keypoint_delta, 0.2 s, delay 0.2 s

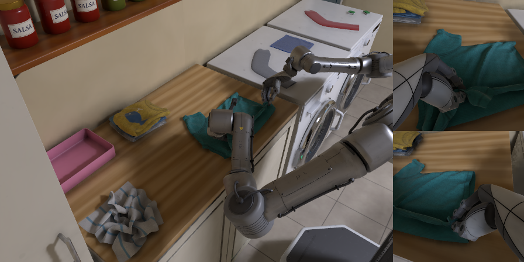R 307 872 1156, -19 70 -69, -72 38 58, 0, tips 18 49 132, 26 62 137, 6 57 135, -11 56 131. L 128 870 958, 62 72 30, 72 -37 -58, 0, tips 18 -47 132, 25 -62 135, 6 -62 135, -11 -61 132. Base. Camera 915, 0 67 75, 100 0 0

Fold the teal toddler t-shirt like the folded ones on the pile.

R492491500505508505486512520t498486502i498503499m500508501r500510500 L499492507499507491470515513t498515503i500494500m500493501r500492500 B500500500
